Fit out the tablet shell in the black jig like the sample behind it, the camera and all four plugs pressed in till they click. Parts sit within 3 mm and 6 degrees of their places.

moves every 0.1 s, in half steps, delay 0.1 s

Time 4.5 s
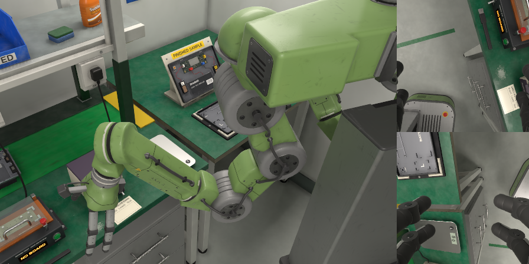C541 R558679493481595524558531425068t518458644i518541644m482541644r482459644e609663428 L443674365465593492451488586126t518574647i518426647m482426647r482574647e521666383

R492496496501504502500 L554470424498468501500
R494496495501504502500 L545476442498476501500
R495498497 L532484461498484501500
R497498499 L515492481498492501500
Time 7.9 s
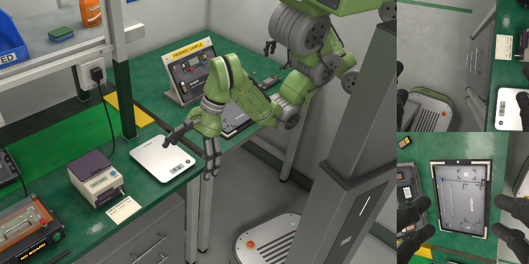C541 R580678573477595521566531432068t518458644i518541644m482541644r482459644e641663516 L498668419468592479425489565126t518574647i518426647m482426647r482574647e564662462

B510489503
hold
hold
hold
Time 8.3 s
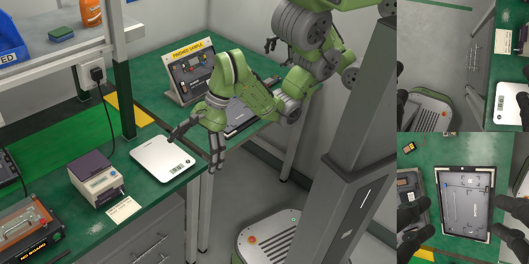C541 R581678576477595521567531432068t518458644i518541644m482541644r482459644e642663519 L499668421468592479425489565126t518574647i518426647m482426647r482574647e566662465

hold
hold
hold
R503502503 L503500503
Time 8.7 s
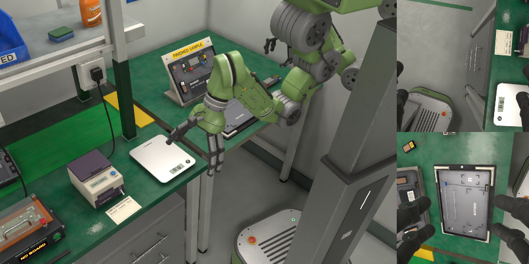C541 R580678575477595521567531432068t518458644i518541644m482541644r482459644e641663519 L499668421468593479425489565126t518574647i518426647m482426647r482574647e566662465

R502510499e500510500 L502510499e500510500
R501524497e500526500 L501524497e500526500
R501538497e500540500 L501540497e500540500
R499550498e502548499 L501552497e500550500
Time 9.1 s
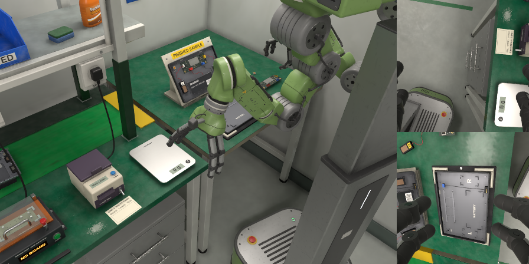C541 R580683575477595521567531432068t518458644i518541644m482541644r482459644e642668519 L499673421468593479425489565126t518574647i518426647m482426647r482574647e566667465

R500556500e501552497 L502556499e503554501
R502552499e502550499 L500550500e500550500
R502544499e500546500 L500544500e500546500
R502542499e500544500 L502542499e500544500
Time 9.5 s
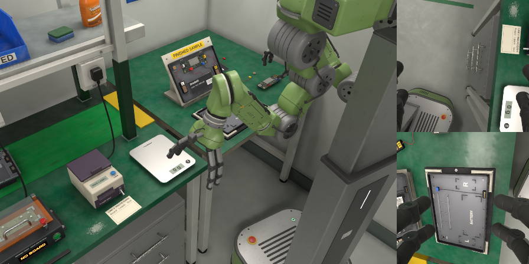C541 R580694575477595521567532432068t518458644i518541644m482541644r482459644e642678519 L499685421468593479425489565126t518574647i518426647m482426647r482574647e566678465

R502542499e500544500 L502544499e500544500
R502542499e500544500 L502542499e500544500
R502538499e498540501 L502536499e500538500
R502526499e497532503 L502526499e497530499
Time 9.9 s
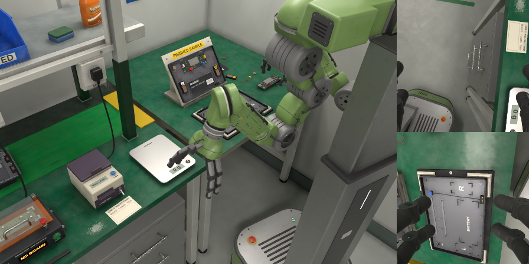C541 R580703575477595521567532432068t518458644i518541644m482541644r482459644e642688519 L499694421468593479425489565126t518574647i518426647m482426647r482574647e566687465

Re497516503 Le497516499
hold
R501500497
hold
